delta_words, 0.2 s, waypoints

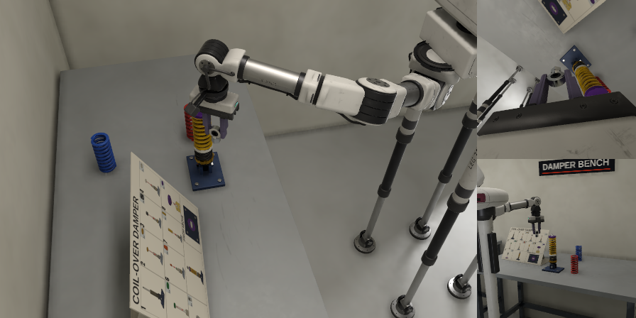R -59 873 911, 0 100 0, -93 0 36, 32. Base. Camera 1937, 0 73 68, 100 0 0

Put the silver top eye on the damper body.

R left 18 up 27 away 42 ccw 5 close 31
